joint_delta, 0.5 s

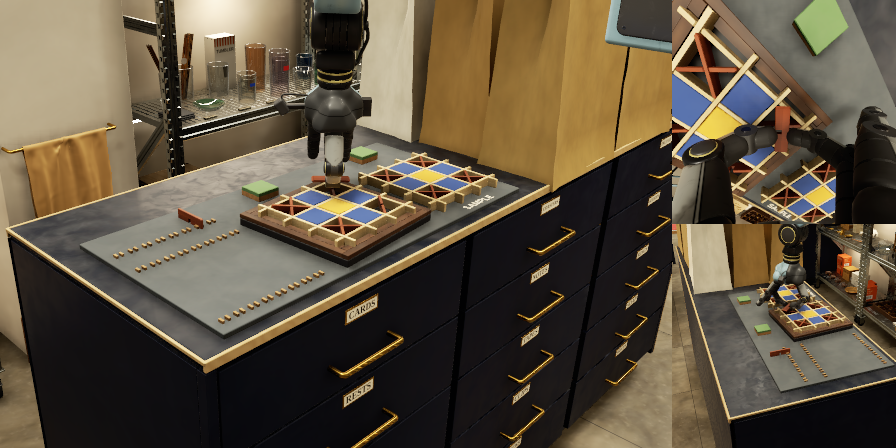R joints -24 70 -28 99 67 24 -4, 713 11 63, 7 -6 -100, 68 -72 9, 10, tips 0 -20 158, 30 107 171, 0 13 160, -30 100 174. Torso joints 863. Base. Camera -117 997 574, 58 -70 -42, -76 -65 2

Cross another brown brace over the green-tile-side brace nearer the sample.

R492482489512486510511490t500504498i500505497m500495497r500500500 B500500500
